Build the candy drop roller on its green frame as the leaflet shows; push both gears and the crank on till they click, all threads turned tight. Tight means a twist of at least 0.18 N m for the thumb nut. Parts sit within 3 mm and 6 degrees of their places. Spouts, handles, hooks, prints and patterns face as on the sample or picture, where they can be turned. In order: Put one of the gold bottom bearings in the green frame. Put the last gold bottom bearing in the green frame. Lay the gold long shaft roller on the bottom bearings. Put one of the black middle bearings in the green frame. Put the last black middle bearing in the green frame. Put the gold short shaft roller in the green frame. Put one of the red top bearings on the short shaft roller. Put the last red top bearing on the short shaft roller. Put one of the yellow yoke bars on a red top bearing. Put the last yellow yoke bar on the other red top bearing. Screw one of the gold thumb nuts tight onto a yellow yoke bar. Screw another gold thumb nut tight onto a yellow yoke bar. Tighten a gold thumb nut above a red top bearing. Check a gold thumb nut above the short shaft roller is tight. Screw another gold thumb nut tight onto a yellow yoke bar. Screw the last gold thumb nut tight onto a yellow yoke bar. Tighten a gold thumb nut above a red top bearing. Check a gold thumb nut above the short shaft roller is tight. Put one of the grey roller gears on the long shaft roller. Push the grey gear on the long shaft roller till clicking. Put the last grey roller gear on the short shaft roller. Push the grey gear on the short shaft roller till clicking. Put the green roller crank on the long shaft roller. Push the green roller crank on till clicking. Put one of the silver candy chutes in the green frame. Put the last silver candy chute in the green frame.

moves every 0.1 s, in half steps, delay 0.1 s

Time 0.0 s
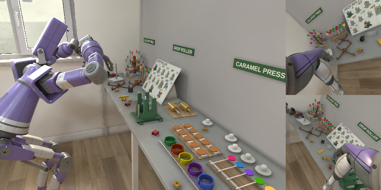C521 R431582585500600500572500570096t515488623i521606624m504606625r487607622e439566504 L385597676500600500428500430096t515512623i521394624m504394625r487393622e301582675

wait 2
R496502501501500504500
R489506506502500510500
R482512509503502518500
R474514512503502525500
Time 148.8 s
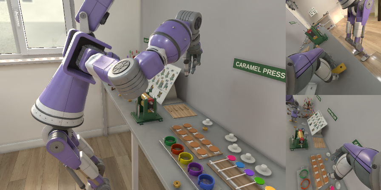C521 R546551455501600500548500587037t515521624i523573625m506573625r490540566e488542393 L461641636500600500469500595017t515470624i523438625m506438625r490459558e409553625

L528420449e467464502
Re497494497 L541430423498498501500e477470500
L552440404
L557442395500498500500
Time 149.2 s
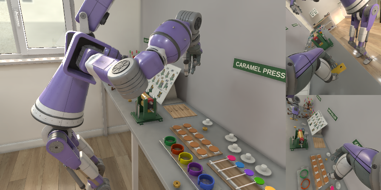C521 R546551455501600500548500587037t515521624i523573625m506573625r490540566e488542392 L467625624500600500468500595017t515470624i523438625m506438625r490458556e403546626

L558446393
L557444391
L556448394498498501500
L558446393e548486503
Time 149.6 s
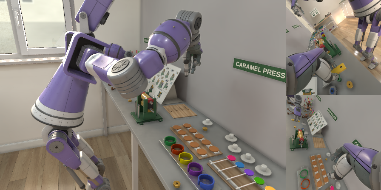C521 R546551455501600500548500587037t515521624i523573625m506573625r490540566e488541392 L479614603500600501468499595017t515470624i523438625m506438625r490458556e404544626

L556446394498498501500
L556444394
L557446395
L557448395499498498500e580478491
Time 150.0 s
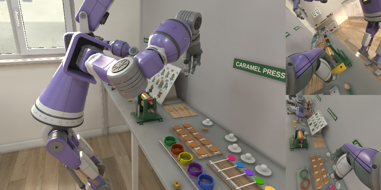C521 R546551455501600500548500587037t515521624i523573625m506573625r490540566e488541392 L490603581499600500467500594017t515470624i523438625m506438625r490458556e415541626

L552462404e577478488
L541482421498498501500e569484485
L526508450498498501500
L513526478
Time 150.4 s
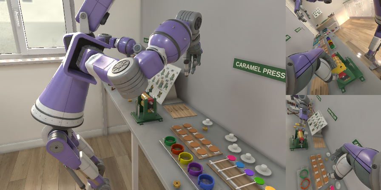C521 R546551454501600500548500587037t515521624i523573625m506573625r490540566e488541392 L500596562499600500466500594017t515470624i523438625m506438625r490458556e431537624

L501528497
hold
hold
hold
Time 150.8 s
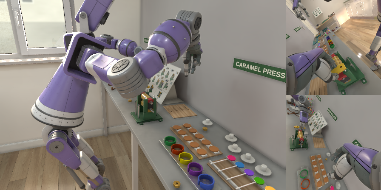C521 R546551455501600500548500587037t515521624i523573625m506573625r490540566e488541392 L501601561499600500465500594017t515470624i523438625m506439625r490458556e434539623

hold
L499504498499502498500
L501508497
L501512497502504499500
L501512497
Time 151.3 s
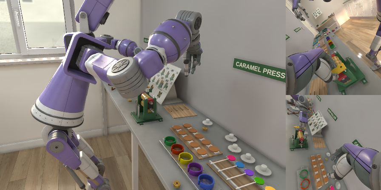C521 R546551455501600500548500587037t515521624i523573625m506573625r490540566e488541392 L501601561500600499466501594017t515470624i523438625m506439625r490458556e434539623

L499512498500502500500
L500512500t501482495r500499500
L498512501
L500498500
